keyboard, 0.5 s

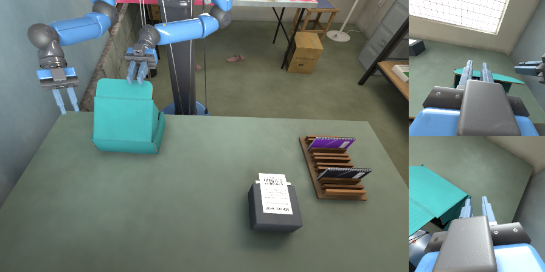R -411 451 442, 29 65 -70, -78 -27 -57, 24. L -217 404 537, -6 11 -99, -100 0 6, 22. Base. Camera 1455, 1 80 60, 100 -1 0

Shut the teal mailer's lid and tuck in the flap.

R> d77 f33 s68 i3 q30 j14 L> d1 f16 w12 i2
